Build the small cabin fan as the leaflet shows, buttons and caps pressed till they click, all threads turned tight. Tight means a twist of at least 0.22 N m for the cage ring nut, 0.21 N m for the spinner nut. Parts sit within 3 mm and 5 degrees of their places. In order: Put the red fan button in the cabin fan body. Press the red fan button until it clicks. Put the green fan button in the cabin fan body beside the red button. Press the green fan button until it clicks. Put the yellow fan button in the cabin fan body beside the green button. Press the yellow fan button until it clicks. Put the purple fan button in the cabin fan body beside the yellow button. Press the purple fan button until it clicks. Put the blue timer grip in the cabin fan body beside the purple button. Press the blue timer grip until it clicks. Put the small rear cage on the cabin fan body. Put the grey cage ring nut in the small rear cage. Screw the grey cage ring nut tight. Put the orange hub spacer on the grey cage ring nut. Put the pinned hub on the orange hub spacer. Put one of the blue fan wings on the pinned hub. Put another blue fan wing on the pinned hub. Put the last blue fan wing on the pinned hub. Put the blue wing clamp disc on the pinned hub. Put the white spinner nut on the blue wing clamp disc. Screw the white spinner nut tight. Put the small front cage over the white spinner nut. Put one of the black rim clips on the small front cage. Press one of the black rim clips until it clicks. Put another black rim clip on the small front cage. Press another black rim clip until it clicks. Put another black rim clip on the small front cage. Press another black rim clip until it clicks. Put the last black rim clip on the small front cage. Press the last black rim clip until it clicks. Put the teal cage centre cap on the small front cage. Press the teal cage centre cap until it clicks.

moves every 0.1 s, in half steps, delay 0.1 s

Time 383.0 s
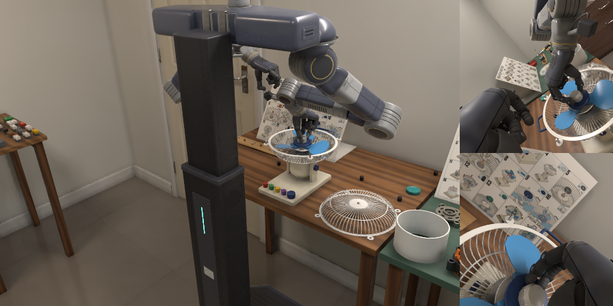C526 R556654594500600500564500577027t503525623i525566625m505569626r490541556l478541551e605618533 L532623637521596480429529564025t516481607i516425608m507457574r490460566l479461559e442617643

Rt507495501i499506501m501502500r500499503l501499505
Rt509498501i499504500r500499507l501499504
Rt508500501
Rl501498503
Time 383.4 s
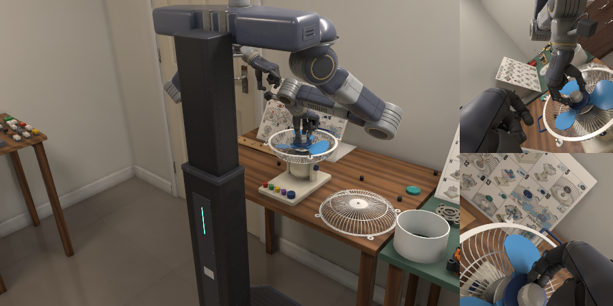C526 R556654594500600500564500577035t512521624i524571625m506571626r490540562l479540555e605618533 L532623637521596480429529564025t516481607i516425608m507457574r490460566l479461559e442617642

Rr500500502
Rt501501500r500500502
Rr500500502l500500501
Rt501500500
Rt501500500l500501501
R499494498
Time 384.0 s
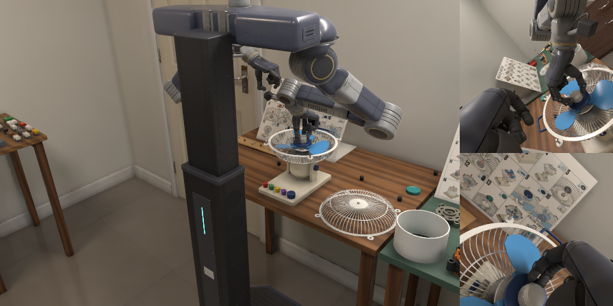C526 R556654594500600500564500577034t515522624i524571625m506571626r490540565l479539558e605618533 L532623637521596480429529564025t516481607i516425608m507457574r490460566l479461559e442617643

R498480496r500500501l500501501
R498470496l500500501
R499470498l500500501e502494514
R499476498
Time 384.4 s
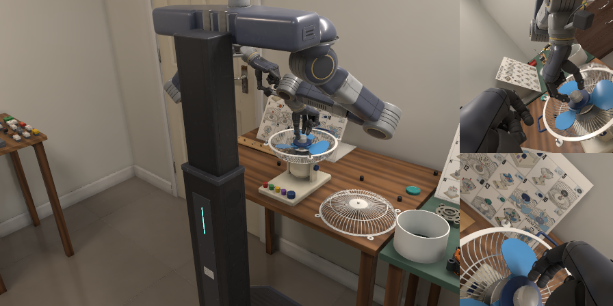C526 R556649593500600500564500577034t515522624i524571625m506571626r490540566l479539559e604618535 L532623637521596480429529564025t516481607i516425608m507457574r490460566l479461559e442617642

hold
R501496497
hold
hold
Ri499501501m500500499
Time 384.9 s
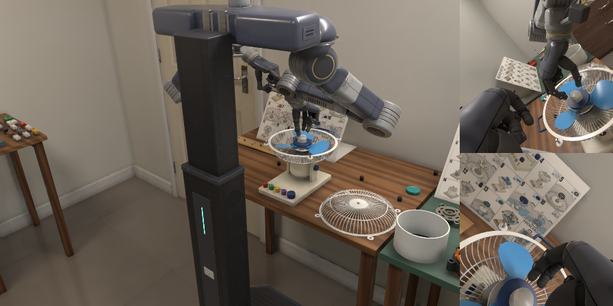C526 R556648593500600500564500577034t515522624i524572625m506571625r490540566l479539560e604618536 L532623637521596480429529564025t516481607i516425608m507457574r490460566l479461559e442617642

Rt500493501i499509502m500494497
Rt500481502i496521502m499481480
Rt500472500i494525500m500474462
Rt500473497i493523497m501481456
Ri495514496
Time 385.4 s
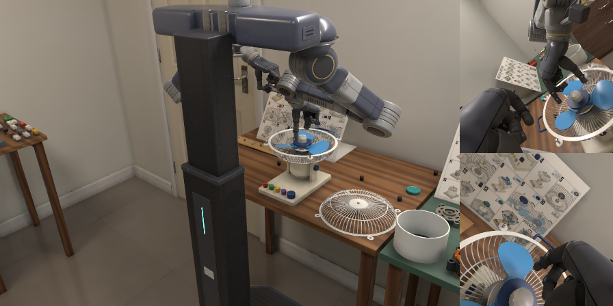C526 R556648593500600500564500577061t515495625i518599626m506544587r490540566l479539560e604618536 L532623637521596480429529564025t516481607i516425608m507457574r490460566l479461559e442617642

Rm500498490
Rm500500496
hold
Rm500501498
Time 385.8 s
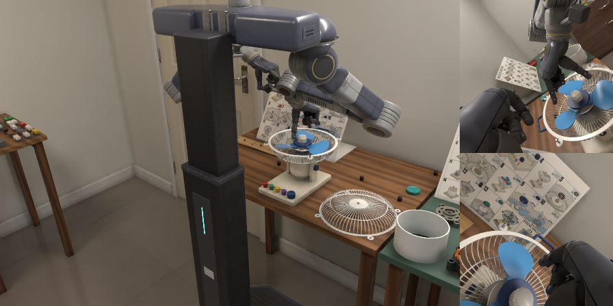C526 R556648593500600500564500577070t515488623i515603625m506543574r490540566l479539560e604618536 L532623637521596480429529564025t516481607i516425608m507457574r490460566l479461559e442617642

hold
hold
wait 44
Re486518489
Re466542471
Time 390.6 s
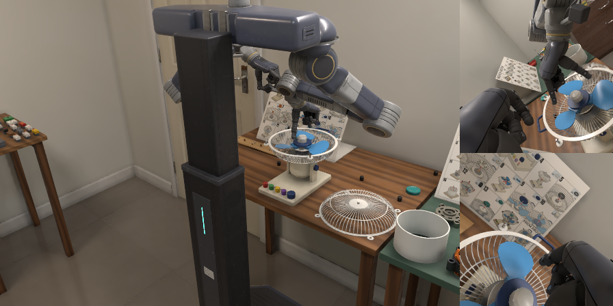C526 R556648594500600500564500577071t515488623i515604624m506544574r490540566l479539560e603619535 L532623637521596480429529564025t516481607i516425608m507457574r490460566l479461559e442617642

Re452554460
Re445552459
Re442548462
Re438544464
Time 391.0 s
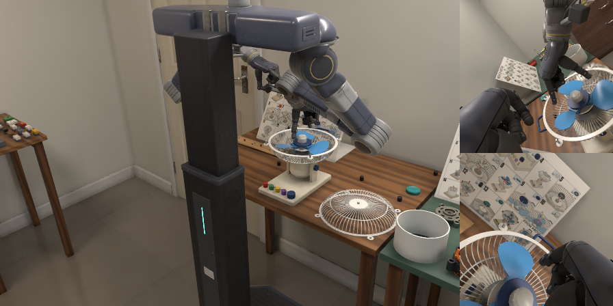C526 R556648593500600500564500577071t515488623i515604624m506544574r490540566l479539560e592630526 L532623637521596480429529564025t516481607i516425608m507457574r490460566l479461559e442617643

R499500498e435540465
Re432536469
Re431530472
Re431524473
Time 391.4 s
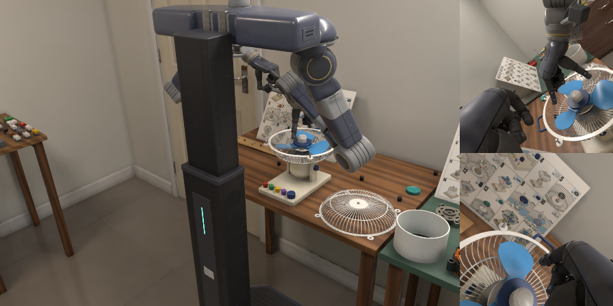C526 R556648593500600500564500577071t515488623i515604624m506544574r490540566l479539560e577639519 L532623637521596480429529564025t516481607i516425608m507457574r490460566l479461559e442617643

R500496500500498500500t501511501i500494501e437518482
R501488506500492500500t501516501i500488501e450514496
R505484511500482500500t500515498i500488501e475506502
R521490513502470499500t500512492i500493498e523494492
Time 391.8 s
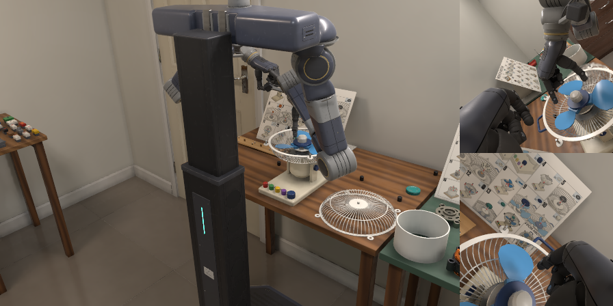C526 R556646595500600500558501581050t516502624i515592626m506544574r490540566l479539560e567642517 L532623637521596480429529564025t516481607i516425608m507457574r490460566l479461559e442617643

R540498511502462499500t500513484i500492489e564478472
R554506498502454499500t500510486i500489483e587462444
R557512486502450499500t501511490i501490484
R555514471503448501500t501511496i501490492
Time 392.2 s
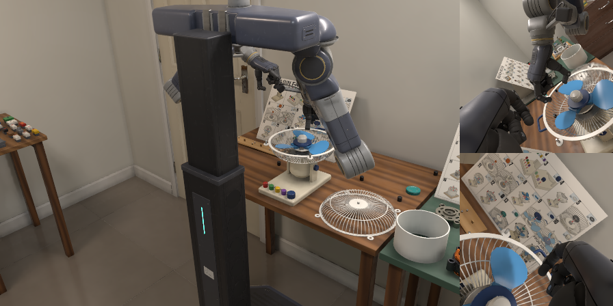C526 R567647596501600500528499596029t516517608i516579610m506544574r490540566l479539560e583634506 L532623637521596480429529564025t516481607i516425608m507457574r490460566l479461559e442617643

R551512462503448501500t501512499i501490498
R545512454503448501500t501509500i502488500
R542512451501448502500t500498499i501498499r500500499
R538510446501448502500t499492500i500501500r499500500
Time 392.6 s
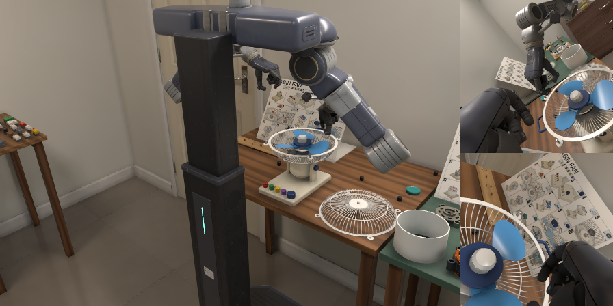C526 R578650587500600502489498599012t517528607i518567608m506544574r490540566l479539560e595617486 L532623637521596480429529564025t516481607i516425608m507457574r490460566l479461559e442617643

R534510443503448501500t500498500i500497500
R529512441503448501500e504446455
R525512439501446502500t500504500
R521512438501446502500t500504500i500498500
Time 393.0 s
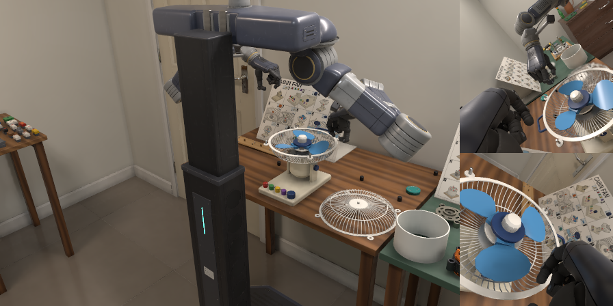C526 R585653574499600502451497587014t517525607i518565608m506544574r490540566l479539560e597604475 L532623637521596480429529564025t516481607i516425608m507457574r490460566l479461559e442617643

R518514437503446501500t500504500
R516516436503446501500
R516520436501446502500t501502498i501495498r500500499
R513524435501448502500t500499500i500499500r501500500
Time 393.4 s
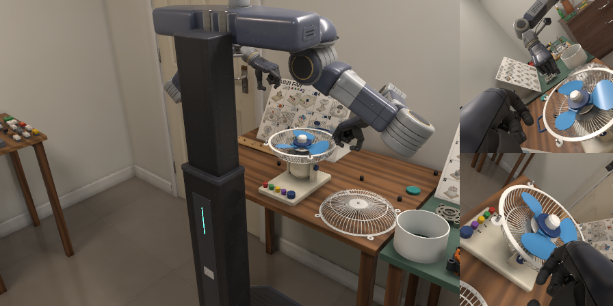C526 R589656561496600503421495561009t517529606i518563608m506544574r490540566l479539560e596601472 L532623637521596480429529564025t516481607i516425608m507457574r490460566l479461559e442617643

R509528437500448500500t500501499i500498499
R508532438500446500500t500501501i499502501e516486506
R506536438500446500500e520486511
R504544444498448501500e519492513
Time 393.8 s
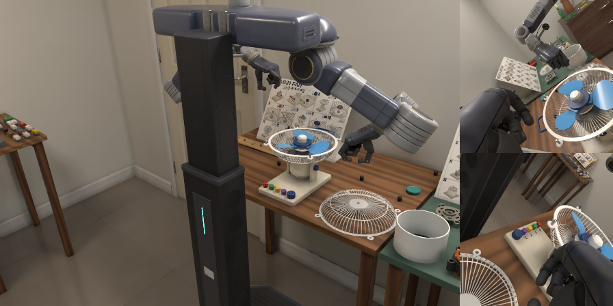C526 R592663547495600502403494525008t517530606i518563608m506544574r491540566l479539560e598598473 L532623637521596480429529564025t516481607i516425608m507457574r490460566l479461559e442617643

R502548449498450501500e520498520
R500550461501454502500
R499548472500458500500
R498544481500466500500
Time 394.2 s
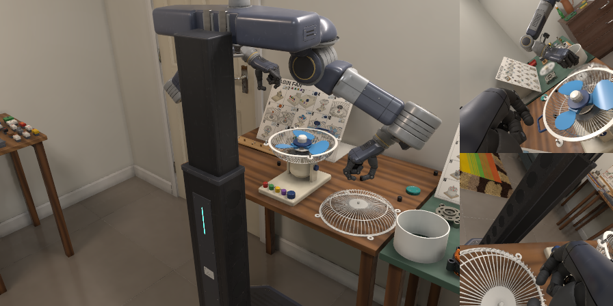C526 R592674538493600500401493490008t517531607i518564608m506544574r491540566l479539560e602599477 L532623637521596480429529564025t516481607i516425608m507457574r490460566l479461559e442617643

R497538488500472500500
R498528495500480500500
R499520498500486500500
hold
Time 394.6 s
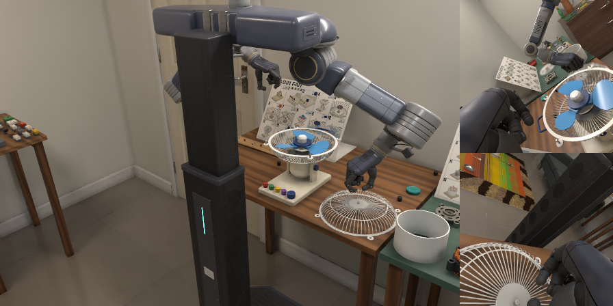C526 R592681537493600499404493474008t517531607i518564608m506544574r491540566l479539560e604601482 L532623637521596480429529564025t516481607i516425608m507457574r490460566l479461559e442617643

hold
hold
R497514499499500498500
R497528499
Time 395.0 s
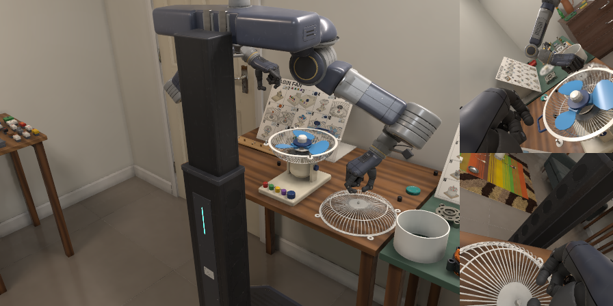C526 R592683536493600498404493473008t517531607i518564608m506544574r491540566l479539560e604602482 L532623637521596480429529564025t516481607i516425608m507457574r490460566l479461559e442617643

R496534500
R498536501e502512514
R500532500
R497524499t500504500i501496500
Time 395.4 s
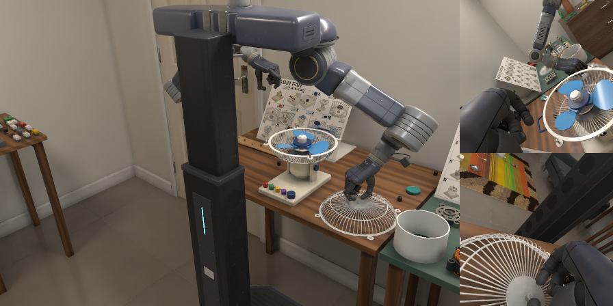C526 R592690537494600498404493473008t517531607i518564608m506544574r491540566l479539560e604605485 L532623637521596480429529564025t516481607i516425608m507457574r490460566l479461559e442617643

R497514499t500505500i501495500
R499506498i501495500
R499502498i500495500
Rt500496500i500495500
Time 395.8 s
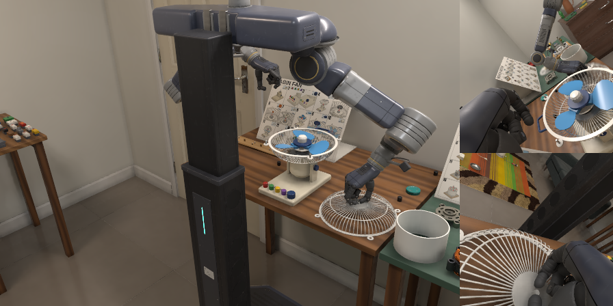C526 R592693537494600498404493473001t517535606i519558608m506544574r491540566l479539560e604606485 L532623637521596480429529564025t516481607i516425608m507457574r490460566l479461559e442617642

Rt500496500i500495500
Ri501495499
Rt501507497i501494496m500500499r499501499l500500499
Rt502515493i503488491m500500497r500500497l500500497
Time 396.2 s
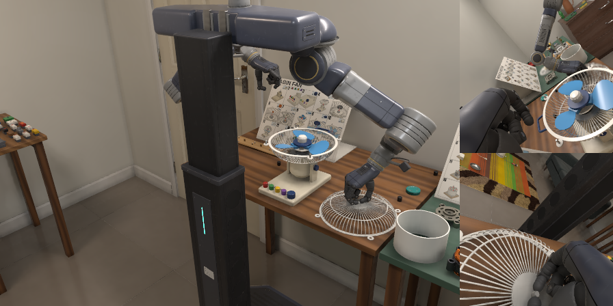C526 R592693537494600498404493473000t518534606i519553607m506543573r490540565l479539559e604606485 L532623637521596480429529564025t516481607i516425608m507457574r490460566l479461559e442617642

Rt503520488i504484487m500500497r500500497l501500497
Rt503518489i504484488m500500497r500500497l501501497
Rt502520488i504482487m500500497r500500497l501501497
Rm500500497r500500497
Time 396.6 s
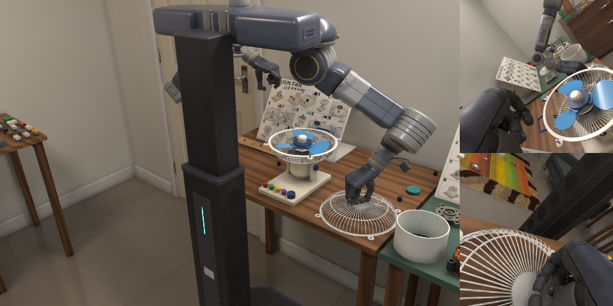C526 R592693537494600498404493473000t518535606i519553608m506544570r490540562l479540556e604606485 L532623637521596480429529564025t516481607i516425608m507457574r490460566l479461559e442617642

R497500499m500500497r500500497l500500498
R496502500
Rm500500497r500501497l500500498
hold
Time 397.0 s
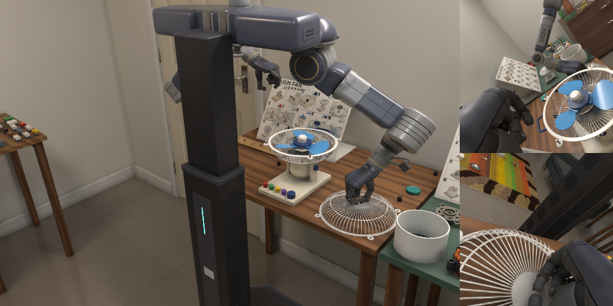C526 R592693537494600498404493473000t518535606i519553608m506544567r491540559l479540553e604606485 L532623637521596480429529564025t516481607i516425608m507457574r490460566l479461559e442617642

Rm500500497l500501498
Rm500501498r499501499
R499494498
R501482497
R502464495m500501499r500501499l500501499
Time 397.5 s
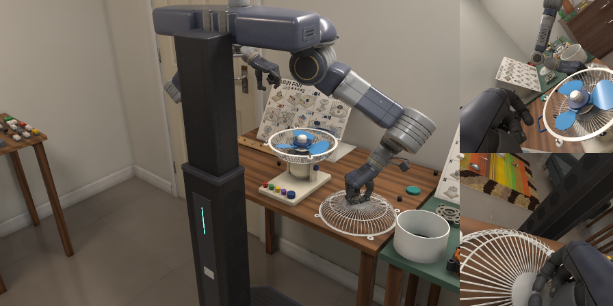C526 R592692537494600498404493473000t517535606i519553608m506545564r490541557l478541551e604605485 L532623637521596480429529564025t516481607i516425608m507457574r490460566l479461559e442617643

R503448488
R506430484
R505416482e506454473
R501406487e506448473
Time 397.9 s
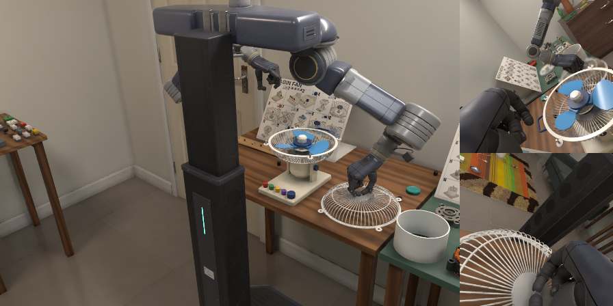C526 R593679534494600498404494473000t517535606i519553608m506545563r490542556l478542551e604597479 L532623637521596480429529564025t516481607i516425608m507457574r490460566l479461559e442617643

R497398493e506448478
R489396505
R480400520
R470408537
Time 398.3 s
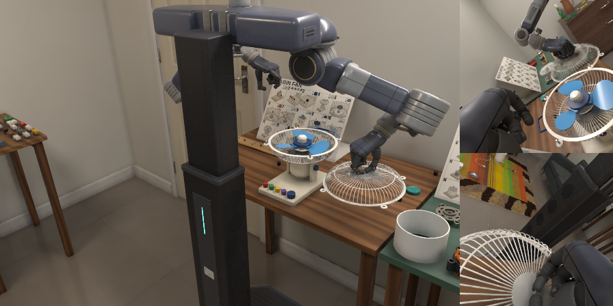C526 R592657534494600498404494473000t517535606i519553608m506545563r490542556l478542551e605587475 L532623637521596480429529564025t516481607i516425608m507457574r490460566l479461559e442617643

R460422553e533480536
R451438567
R448454580
R444470586e546510589
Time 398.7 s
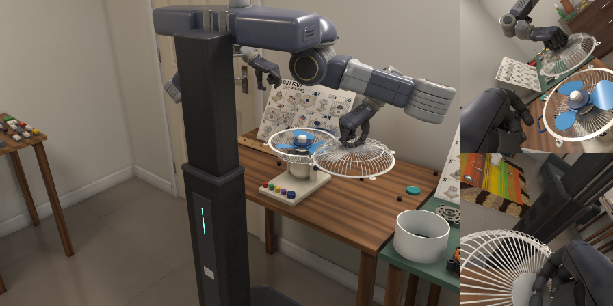C526 R582640549494600498404494473000t517535606i519553608m506545563r490542556l478542551e614586486 L532623637521596480429529564025t516481607i516425608m507457574r490460566l479461559e442617643

R442480587e542508600
R443488589500500500500e534512607
R445496590e525514611
R447500589e515512609
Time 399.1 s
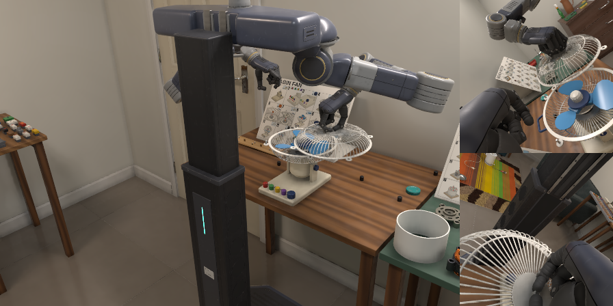C526 R571637566494600497404493473000t517535606i519553608m506545563r490542556l478542551e621588509 L532623637521596480429529564025t516481607i516425608m507457574r490460566l479461559e442617643

R448502586e507510604
R453506577e499508597
R458508569e493508584
R467512558e489510568
